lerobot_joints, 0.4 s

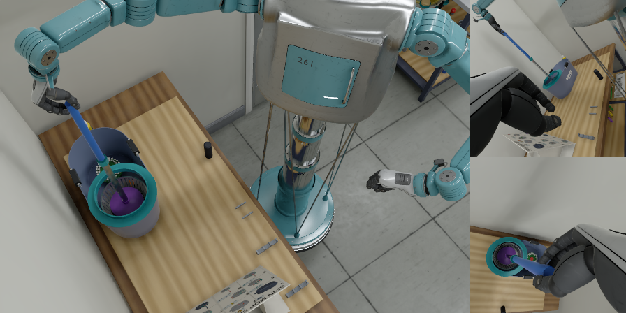R joints 115 52 -107 36 87 -101 51, 465 -566 774, -21 42 -88, 28 -84 -46, 19, tips 15 29 124, 21 62 125, 4 64 124. L joints -1 59 -17 107 111 -64 -79, 299 242 484, 2 -34 -94, -7 94 -34, 2, tips 15 -34 124, 16 -59 125, 6 -44 74. Torso joints 743. Base. Camera 956 50 1775, -43 -16 -89, -31 95 -2
{"right_j1.pos": 115.2, "right_j2.pos": 51.7, "right_j3.pos": -107.3, "right_j4.pos": 36.4, "right_j5.pos": 87.3, "right_j6.pos": -100.8, "right_j7.pos": 50.7, "right_grip.pos": 20, "right_thumb_x.pos": 14.6, "right_thumb_y.pos": 28.7, "right_thumb_z.pos": 123.9, "right_index_x.pos": 21.4, "right_index_y.pos": 62.1, "right_index_z.pos": 124.7, "right_middle_x.pos": 3.9, "right_middle_y.pos": 63.6, "right_middle_z.pos": 124.2, "left_j1.pos": -1.3, "left_j2.pos": 59.0, "left_j3.pos": -17.4, "left_j4.pos": 107.0, "left_j5.pos": 110.6, "left_j6.pos": -63.6, "left_j7.pos": -79.4, "left_grip.pos": 2, "left_thumb_x.pos": 15.0, "left_thumb_y.pos": -34.3, "left_thumb_z.pos": 124.3, "left_index_x.pos": 15.7, "left_index_y.pos": -58.9, "left_index_z.pos": 125.3, "left_middle_x.pos": 6.2, "left_middle_y.pos": -43.7, "left_middle_z.pos": 74.1, "t1.pos": 742.5, "forward.pos": 0.0, "left.pos": 0.0, "turn_left.pos": 0.0}

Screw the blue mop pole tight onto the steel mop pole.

{"right_j1.pos": 113.9, "right_j2.pos": 52.0, "right_j3.pos": -104.3, "right_j4.pos": 36.4, "right_j5.pos": 86.7, "right_j6.pos": -110.3, "right_j7.pos": 101.5, "right_grip.pos": 5, "right_thumb_x.pos": 16.4, "right_thumb_y.pos": 50.7, "right_thumb_z.pos": 116.9, "right_index_x.pos": 20.3, "right_index_y.pos": 49.7, "right_index_z.pos": 120.5, "right_middle_x.pos": 4.8, "right_middle_y.pos": 56.6, "right_middle_z.pos": 121.5, "left_j1.pos": -1.1, "left_j2.pos": 59.0, "left_j3.pos": -17.4, "left_j4.pos": 107.1, "left_j5.pos": 110.6, "left_j6.pos": -63.7, "left_j7.pos": -79.1, "left_grip.pos": 2, "left_thumb_x.pos": 15.3, "left_thumb_y.pos": -34.7, "left_thumb_z.pos": 124.2, "left_index_x.pos": 15.5, "left_index_y.pos": -59.3, "left_index_z.pos": 125.4, "left_middle_x.pos": 6.2, "left_middle_y.pos": -43.6, "left_middle_z.pos": 73.7, "t1.pos": 741.2, "forward.pos": 0.0, "left.pos": 0.0, "turn_left.pos": 0.0}
